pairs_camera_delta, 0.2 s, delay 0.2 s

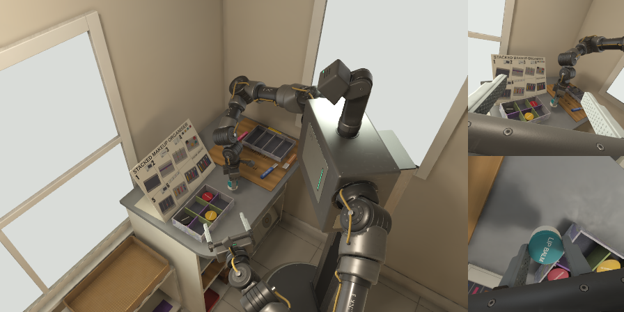R -6 125 1697, -1 71 70, 19 69 -70, 46. L -30 212 1144, -29 -62 73, 95 -27 15, 110. Base. Camera 1381, 0 -71 -70

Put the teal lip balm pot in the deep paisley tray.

R: position x=-48 y=+50 z=-44 rotation rx=+0.0 ry=-0.1 rz=+0.1 grip=-10 | L: position x=+0 y=+0 z=+0 | base forward=+0 left=+0 turn_left=+0.0
